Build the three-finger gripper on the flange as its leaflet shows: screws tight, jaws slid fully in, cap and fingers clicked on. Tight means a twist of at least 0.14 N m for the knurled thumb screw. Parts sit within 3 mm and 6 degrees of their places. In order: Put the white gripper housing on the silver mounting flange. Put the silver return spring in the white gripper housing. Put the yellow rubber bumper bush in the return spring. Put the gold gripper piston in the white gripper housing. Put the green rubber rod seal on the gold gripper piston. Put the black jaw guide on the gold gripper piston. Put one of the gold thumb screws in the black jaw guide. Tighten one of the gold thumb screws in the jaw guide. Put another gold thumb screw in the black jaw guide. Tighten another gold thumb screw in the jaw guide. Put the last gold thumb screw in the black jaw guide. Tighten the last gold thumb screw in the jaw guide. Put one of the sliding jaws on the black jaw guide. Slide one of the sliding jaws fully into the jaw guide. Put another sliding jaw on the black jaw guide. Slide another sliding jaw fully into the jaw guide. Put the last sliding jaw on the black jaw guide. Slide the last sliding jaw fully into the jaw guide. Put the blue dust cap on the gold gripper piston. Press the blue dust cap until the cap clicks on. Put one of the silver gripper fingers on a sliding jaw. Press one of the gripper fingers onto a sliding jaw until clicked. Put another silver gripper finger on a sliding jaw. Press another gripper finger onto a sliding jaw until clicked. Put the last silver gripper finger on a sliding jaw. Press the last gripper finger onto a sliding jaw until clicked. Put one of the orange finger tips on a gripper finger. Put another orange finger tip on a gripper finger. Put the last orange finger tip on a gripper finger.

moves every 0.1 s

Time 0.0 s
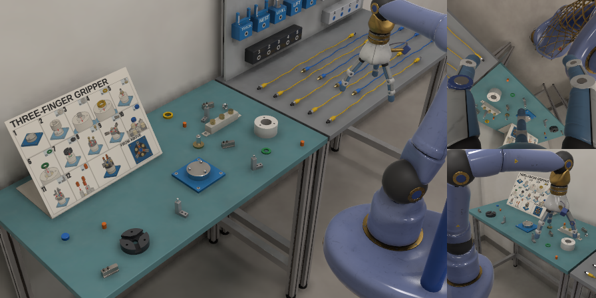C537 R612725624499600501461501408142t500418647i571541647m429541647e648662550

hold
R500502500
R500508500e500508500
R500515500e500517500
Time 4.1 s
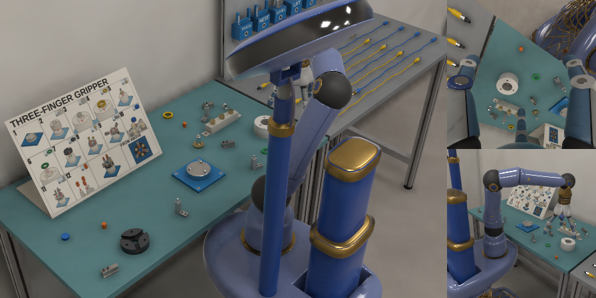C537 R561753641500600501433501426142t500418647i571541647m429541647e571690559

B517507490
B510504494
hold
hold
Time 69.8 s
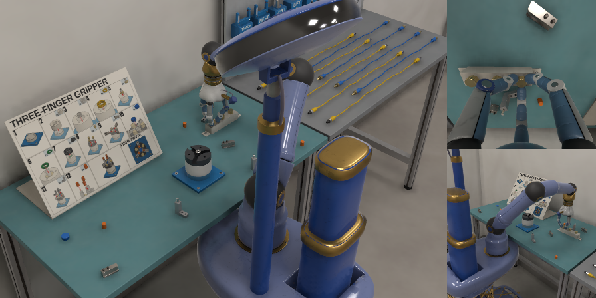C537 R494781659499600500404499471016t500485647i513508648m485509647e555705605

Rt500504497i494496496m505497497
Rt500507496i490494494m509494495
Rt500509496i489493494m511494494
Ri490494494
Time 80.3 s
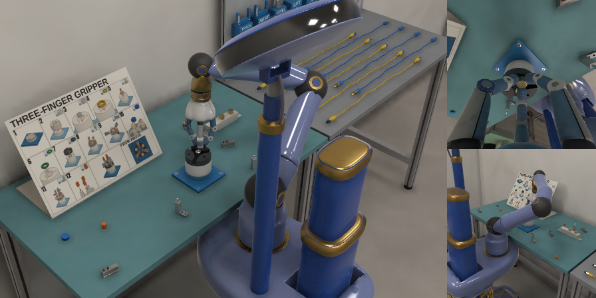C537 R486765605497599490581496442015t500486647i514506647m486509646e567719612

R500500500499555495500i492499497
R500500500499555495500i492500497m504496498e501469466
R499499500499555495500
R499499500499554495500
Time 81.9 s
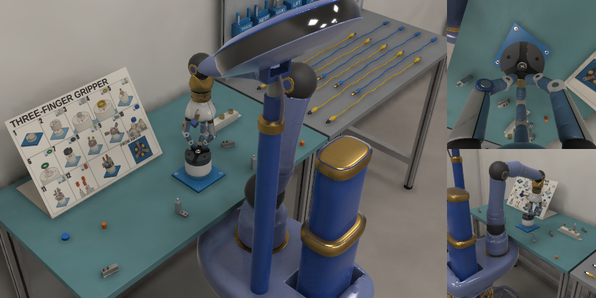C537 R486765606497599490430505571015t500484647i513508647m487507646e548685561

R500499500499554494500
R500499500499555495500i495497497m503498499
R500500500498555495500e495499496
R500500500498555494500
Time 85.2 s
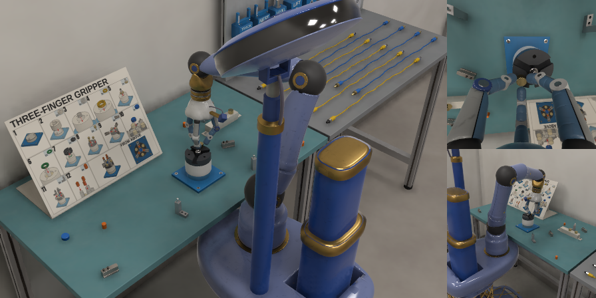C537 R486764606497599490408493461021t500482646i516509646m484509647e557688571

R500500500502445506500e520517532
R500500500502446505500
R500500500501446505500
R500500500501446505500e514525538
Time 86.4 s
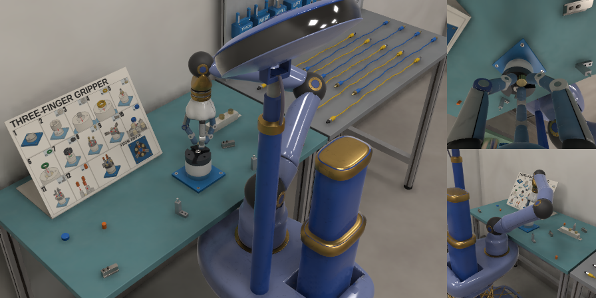C537 R485765605497599489595500468019t500483646i515509646m485509647e566723615

R500503500500489501500
Rt500505500i500499500m501500499
R500501500500504499500t500502499i497498499m505498498
R500501500500524497500t500504497i494496497m508496496
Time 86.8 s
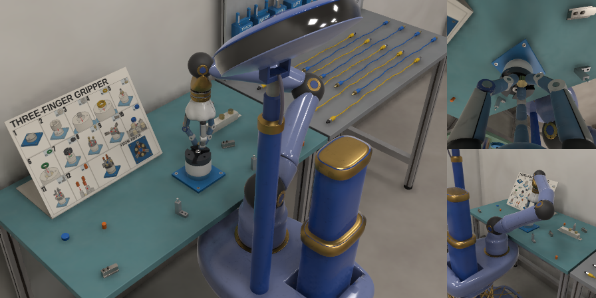C537 R485765605497599489594499466015t500485647i514508647m486508647e566725617

R500501500499544495500
R500500500499553495500i494497497m507495497e507469470
R500500500499555495500i494498497m506496497
R500500500499555495500
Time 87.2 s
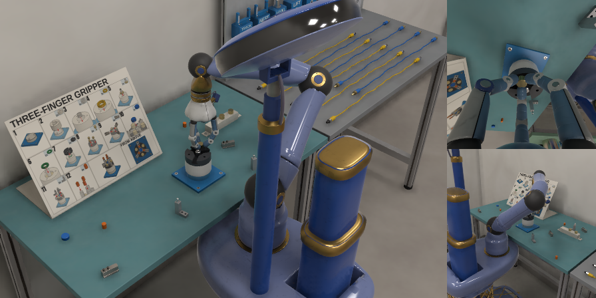C537 R486765605497599490542492410015t500485646i514507646m487508647e568712605

R500500500499555494500e497469464
R500500500499555494500
R500499500499555495500t500504499i493499497m504495497
R500499500499554495500e488475464
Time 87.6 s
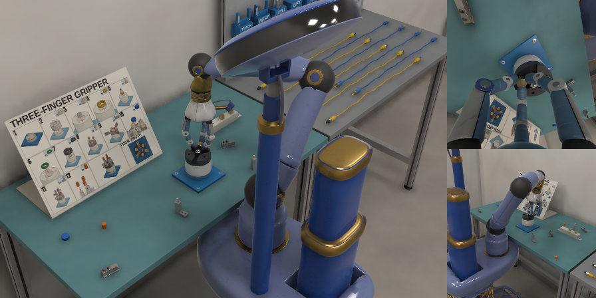C537 R486765605497599491461490408015t500485646i514508647m487508646e566698588

R500499500499554494500
R500500500498555494500
R500500500499554495500e482484469
R500500500499554495500
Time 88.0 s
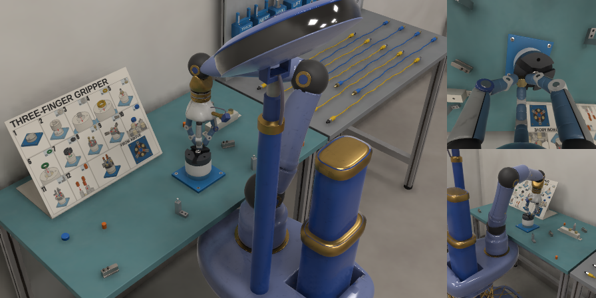C537 R486765605497600491406494466015t500485647i514508646m487507646e558690573

R500500500499555495500
R500500500498555494500e482491479
R500500501498555494500
R500500501499554495500
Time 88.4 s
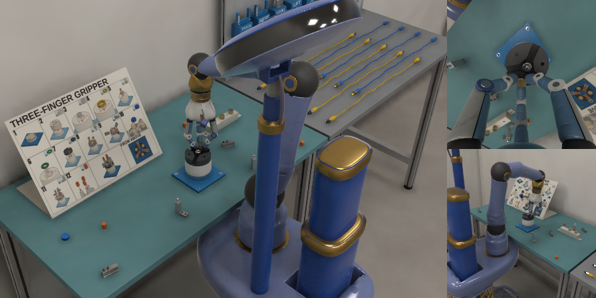C537 R486765606498600491411502546015t500484647i514508646m487507646e550685564

R500499500499554495500m503497499
R500499500499554495500
R500500500498554494500e492498493
R500500500498555494500i495498498
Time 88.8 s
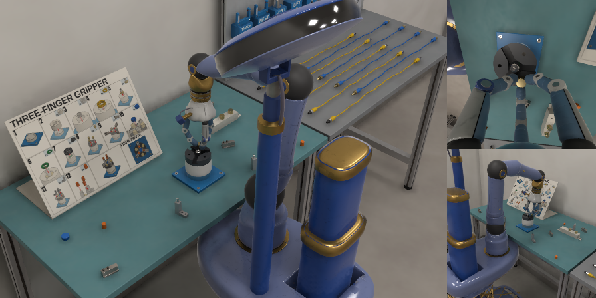C537 R486765606498599490474509596015t500484647i513508646m486507646e546684559

R500500500499555495500
R500500500499554495500
R500500500498554495500t500506497i496498498m505497498
R500500500498555494500
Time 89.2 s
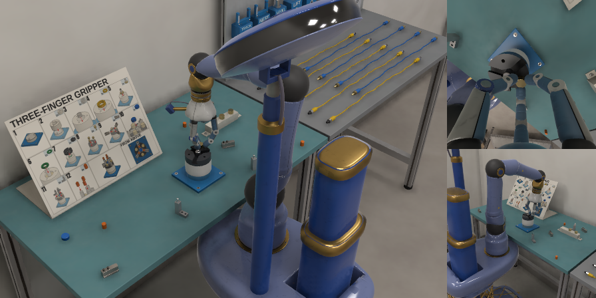C537 R486765606497599490553510584015t500484647i512508646m486507647e543683556

R500500500499555494500
R499500500499554494500
R500500500499551495500
R500500500499533497500
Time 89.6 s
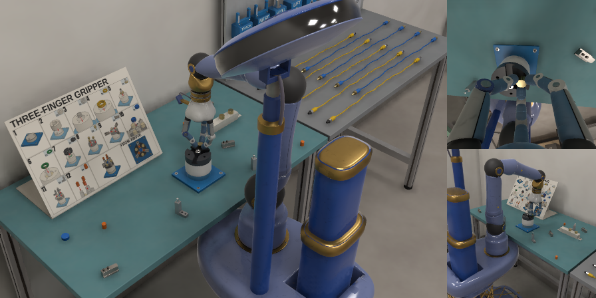C537 R486765606497599490597505524015t500485646i512508646m486507647e541683554

Ri497496499m505495498
Ri498497499m504496498
Rt500504498
Rt500503498i498498499m503497498
R500499500t500501500i499499500m501499500
R500497500500496500500t500499500i501500500m499500500e503500503
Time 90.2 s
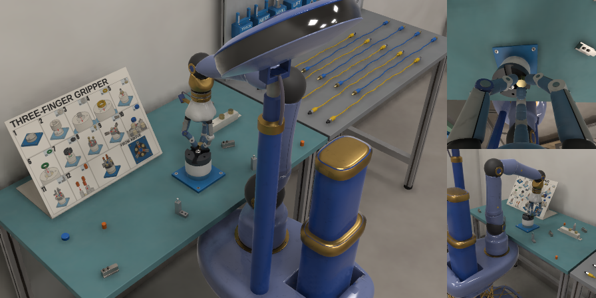C537 R486765606497599490598505520016t500484646i513508646m486507647e541683554

R500497500501477502500t500499500i501501500m499501500
R500498500501457505500t500498500i502501500m498501500
R500499500501448506500
R500499501501445505500t500499500m499501500
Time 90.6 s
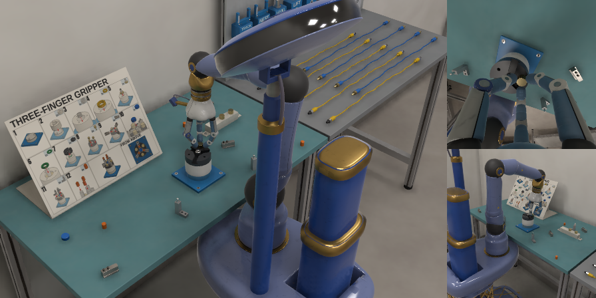C537 R486764606497599490574509567020t500482647i515509646m484508648e543683555

R500499500501445505500e505501506
R499500500501446506500m500501499
R500500500501446506500
R500500500502445506500t500499500
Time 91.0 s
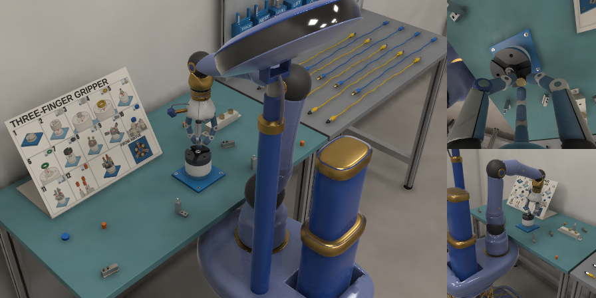C537 R486764606497599490500510600021t500482647i516509647m484509647e545684557

R500500500502445506500e508502508
R500500500501445505500
R500500500501446505500
R500500500501445506500e511504512
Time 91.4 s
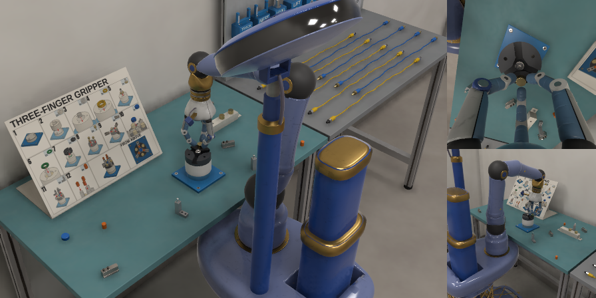C537 R486764606497600491426505568021t500481647i516509647m484509647e548685561

R500500500501445506500
R500500501502446505500e515506517
R500499500502445505500
R500499500501446505500e518510524
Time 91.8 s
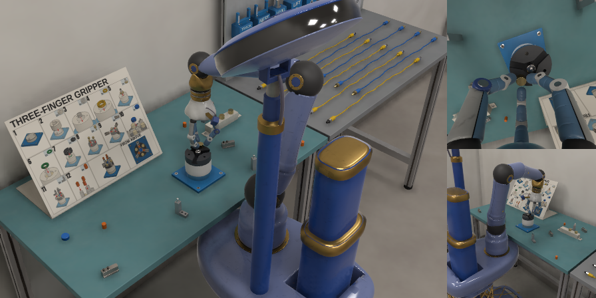C537 R486764606497600491400496491021t500481647i516509647m484509647e555687568

R500500500501446505500
R500500500501445506500
R500500500501446506500e519519534
R500500500501446505500
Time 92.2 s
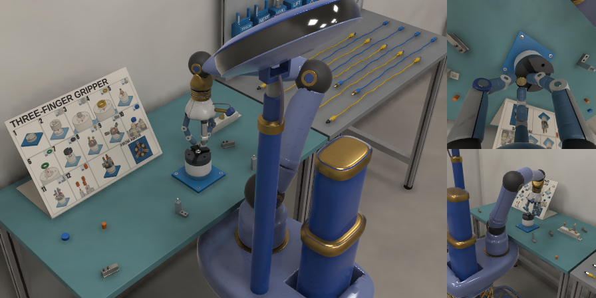C537 R486764605497599490431491428021t500481647i516509647m484509647e563694581

R500500500502445505500
R500500499501445506500e512528538
R500500500501445506500
R500500501501446505500
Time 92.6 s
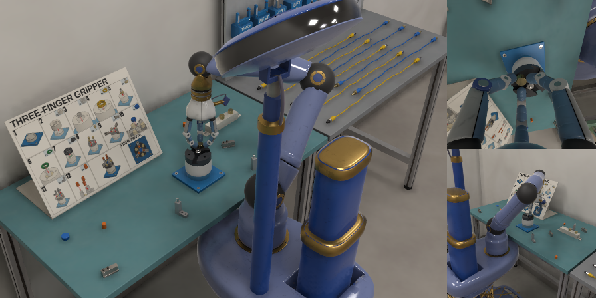C537 R486764606496599490518491402021t500481647i516509647m484509647e568706598

R500500499501446505500e501531536
R500500500501446506500
R500500500501446506500
R500501500502449505500t500503500i498498500m502498500
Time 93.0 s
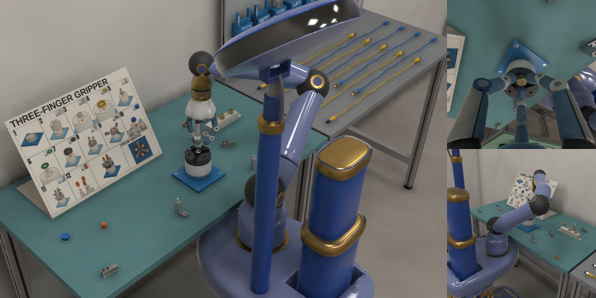C537 R486764605496599489584497446021t500481647i516509647m484509647e567719612

R500502500501468503500t500505500i496497500m504497500e493521519
R500503500500489501500t500505500m504497500
Rt500505500i495497500m501500500
R500501500500504499500t500503499i496498498m504498498
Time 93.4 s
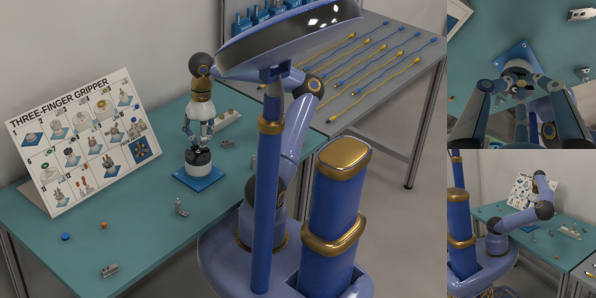C537 R486765605496599489596500472016t500485647i513508647m485508647e566725617

R500501500500523497500t500504497i494497496m507497496
R500501499499544495500
R500500499499554495500e507469470
R500500500499555495500m505496498
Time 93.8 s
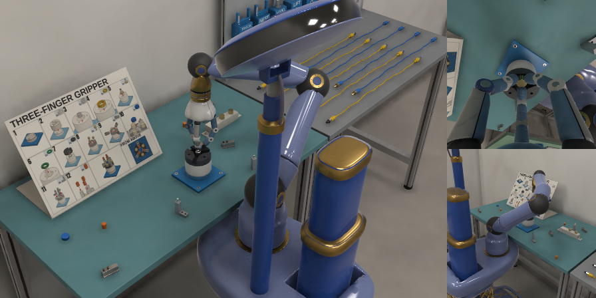C537 R486765605497599490568495427015t500485646i514507646m487508646e568715609

R500500500499555495500
R500499500499555495500
R500500500499554495500e493472464
R500500500499554494500
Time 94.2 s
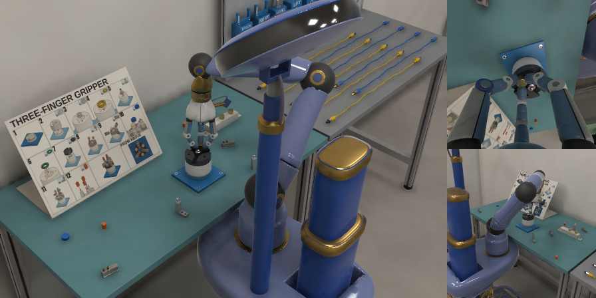C537 R486765605497599490491490401015t500485646i514507646m487508646e567702593

R500499500498554494500i493499498
R500499500499555495500e485477465
R500500500499555495500
R500500500499554495500t500504499i492499497m503495498
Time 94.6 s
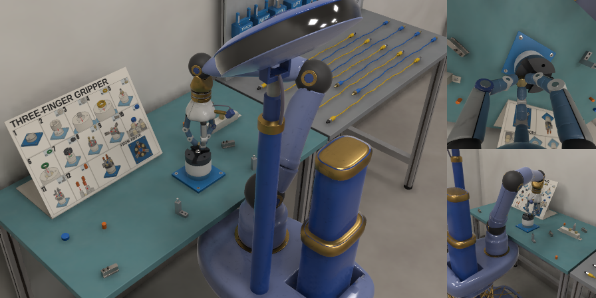C537 R486765605497600491421492439015t500485646i514507647m487508646e561691577

R499499500498555494500e480486471
R499500500498554494500
R500500501499554494500
R500500501499554495500
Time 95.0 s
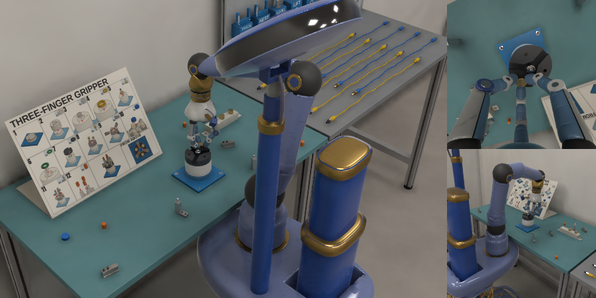C537 R486765605498600491401499517015t500484647i513508647m487507646e552686565

R500500501499555495500e488495487
R500500500498555494500
R500500500498554494500
R500500500499554495500i494498497m504498498
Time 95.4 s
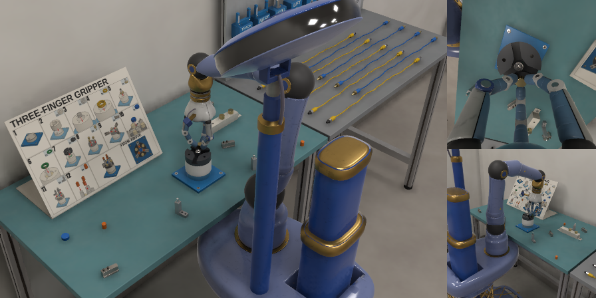C537 R486765606498599490446507584015t500484647i512508646m486506646e546684560

R500500500499554495500
R500500500499555494500t500506497i496497497
R500500500499555494500
R500500500499555495500e498500497
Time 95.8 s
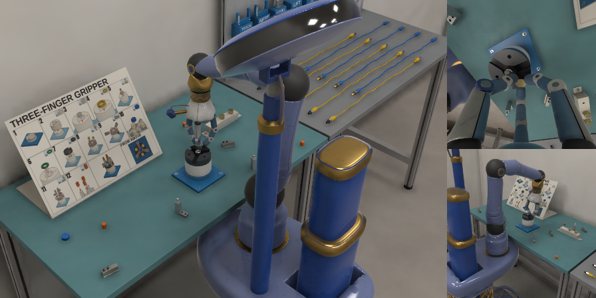C537 R486765606498600491526510596015t500484647i512507646m486507646e543683556

R500500500498554495500
R500499500498554495500
R500499500499555494500
R500500500499551495500
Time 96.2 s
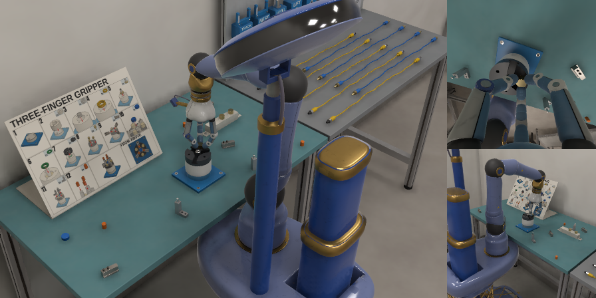C537 R486765606497599490588507546015t500485647i513507646m486508646e542683555

R500500500499531497500
R500499500500511499500
Rt500504498i496498499m504496498
R500500500500500500500i497498499m503496498
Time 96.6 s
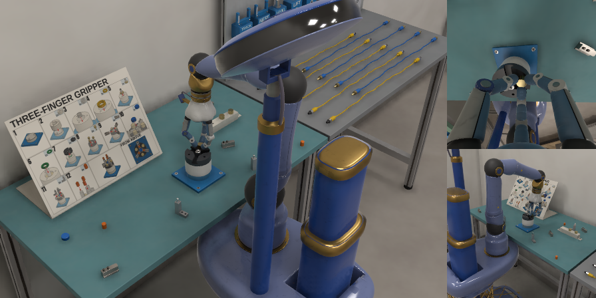C537 R486765606497599490598505520015t500485646i513508646m486508647e542683554

Rt500503499i498498500m502497499
R500498500t500501500i499499500m501499500
R500497500500496500500t500499500i500500499m500501500
R500497500500477502500t500499500i501501499m499501500
R500498500501457505500t500498499
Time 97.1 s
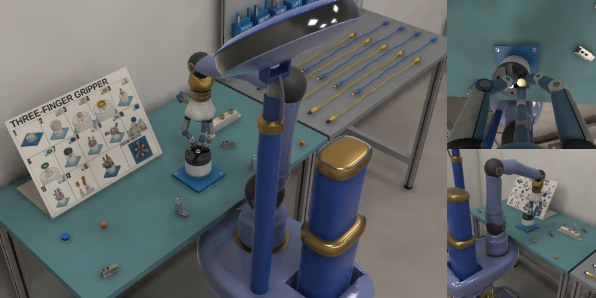C537 R486764606498599490594506534017t500484647i514508646m485508647e541683554

R500499500501448506500t500499500e507501505
R500500500501445505500t500499500
R500500500501445505500t500499500
R500500500501445506500t500499500i501500501
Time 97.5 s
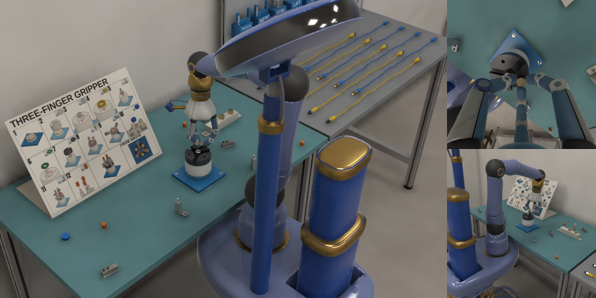C537 R486764606498599490540510591019t500483646i514509646m485509647e544683556

R500500500501445506500e507501506
R500500501502446506500i501500501
R500499500501446506500
R500499500501446505500
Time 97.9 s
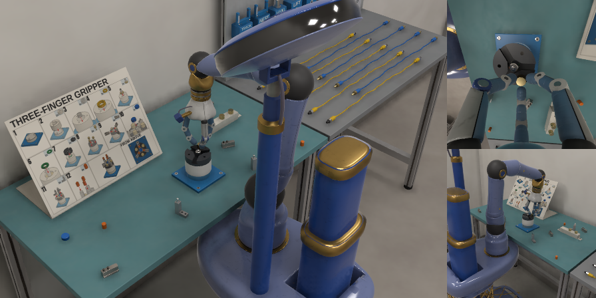C537 R486764606497599490460508591020t500482646i515509647m485509647e547684559

R500500500501445505500e510503511
R500500500501445506500
R500500500501446506500
R500500500502446505500e514506516
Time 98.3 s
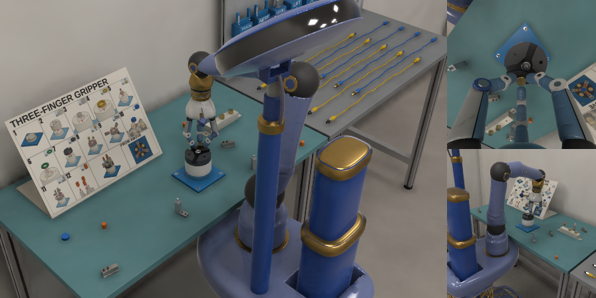C537 R486764606497599490405500532020t500482646i516509647m485509647e551686564

R500500500502446505500
R500500500501445506500
R500500500501445506500e519513528
R500500500501445505500
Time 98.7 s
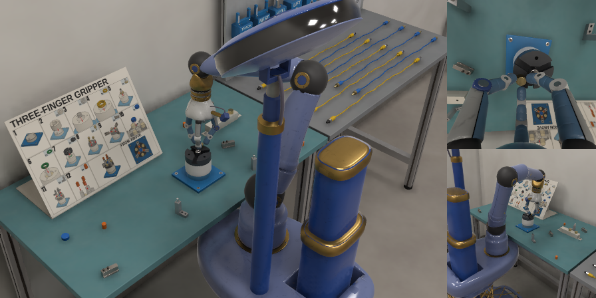C537 R486764605497599490412492452020t500482646i516509647m485509647e559690574

R500500500501446505500
R500500500501446506500e518522536
R500500500502445506500
R500500500502445506500
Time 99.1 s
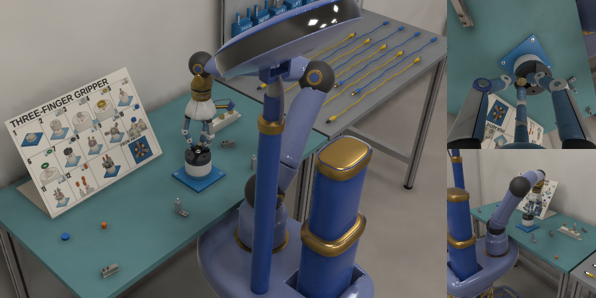C537 R486764606496599490476490403020t500482646i516509647m484509647e566699589

R500499499501446505500e508529539
R500500500501446505500
R500500500501445505500
R500500500501445506500
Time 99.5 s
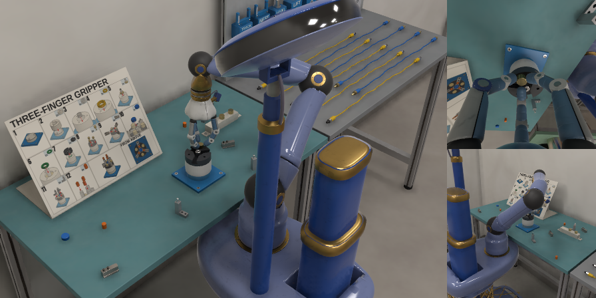C537 R486764605497599490556493417020t500482646i516509647m484509647e568712605

R500500500501446506500e495534533
R500501500501450505500t500502500i497499500m503498500
R499502500501469503500t500505500i496498500m505497500
R500503500501489501500i496497500
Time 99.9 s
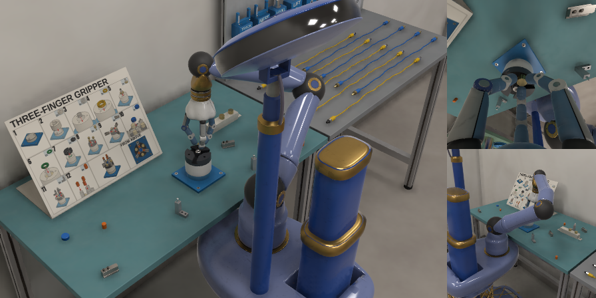C537 R486765605496599489596500471017t500484646i514508647m486508647e566724617

Rt500505500i500499500m501500499
R500502500500505499500t500502499i497498498m505498497
R500501500499525497500t500504497i493496496m509496495
R500501500499547495500e507473476
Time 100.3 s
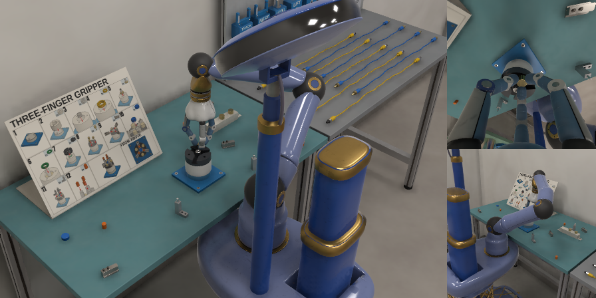C537 R486765605497599490594499466015t500485647i514508647m486508647e566722614

R500500500499557494500t500504498i493497497m507495497
R500500500499559494500i493498497
R500500500499558495500
R500500500499558495500e497470462
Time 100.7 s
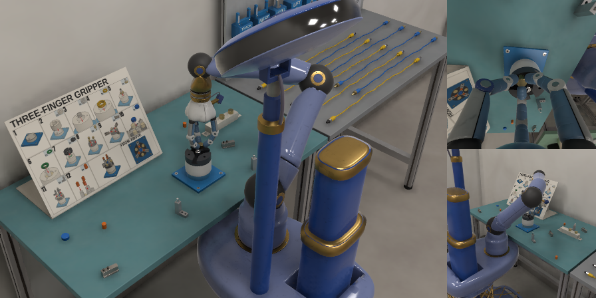C537 R486765605497599490527491404015t500485646i514507647m487508647e568707599

R500500500499558494500
R500500500498558494500
R500500500499558494500e485474462
R500500500499558494500i492499497m505495498
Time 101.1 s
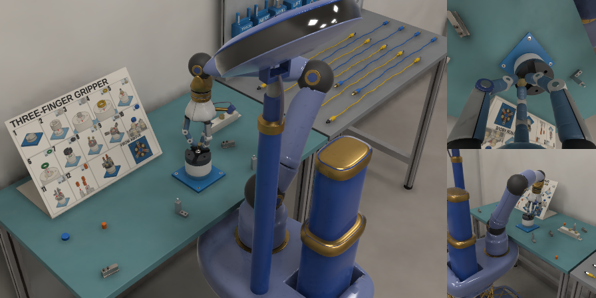C537 R486765605497599490443490418015t500485646i514507647m487508647e563695582

R500500500499558494500
R500500500498557494500e480485468
R500500500498557494500
R500500500499558494500
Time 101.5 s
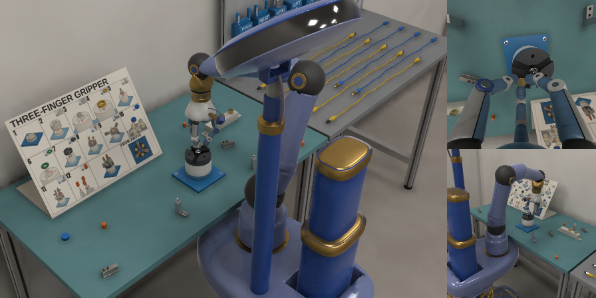C537 R486765606497599490400496491015t500485647i513508647m487507647e554687568

R500500500499559494500e484492481
R500500500499558495500
R500500500498557495500
R500500500498558494500
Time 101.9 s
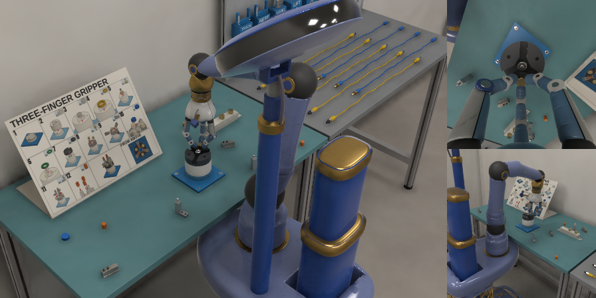C537 R486765606497600491430504571015t500484647i513508647m487507647e548685560

R500501500498558494500e491498493
R500501500499558494500
R500500500499558494500
R499500500498554494500
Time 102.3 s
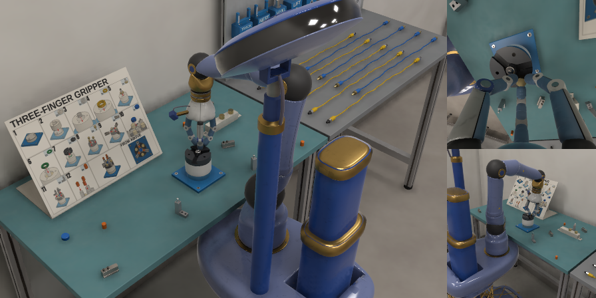C537 R486765606498600491510509599015t500484647i513507646m487508647e545684557

R500501500499534497500
R500501500500512499500t500505498i494499498m505492497
hold
hold
